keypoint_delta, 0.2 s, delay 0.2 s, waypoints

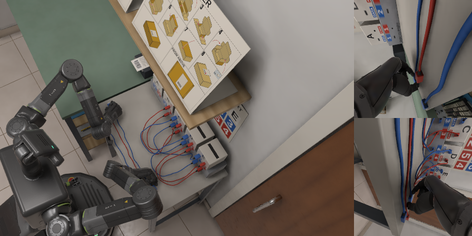R 10 1533 339, 56 56 -62, 74 0 67, 14, tips 14 26 125, 15 67 125, 6 43 74, -10 41 66, -22 39 59. L -222 1533 750, -41 56 72, -87 0 -50, 9, tips 15 -30 123, 15 -66 125, 6 -44 69, -10 -41 61, -21 -40 55. Base. Camera 1544, 8 91 41, 100 -8 0

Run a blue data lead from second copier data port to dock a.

R500500500505501505494501494t501505499i501496500m500500500r500499500l500500500 L500500500508501505492501495t501493499i501507499m500500498r499499498l500500499 B500500500
